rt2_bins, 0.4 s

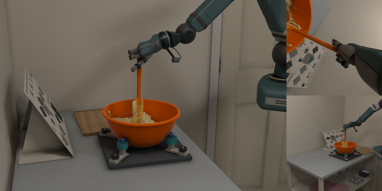R 603 372 350, 94 -2 -33, 3 100 2, 0, tips 65 96 79, 22 42 61, 5 42 53. Base. Camera 29 1611 606, 36 -89 -28, -93 -38 0

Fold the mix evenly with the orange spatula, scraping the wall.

0 131 96 86 128 128 117 255 128 128 128 128 128 128 128 128 128 128 128 128
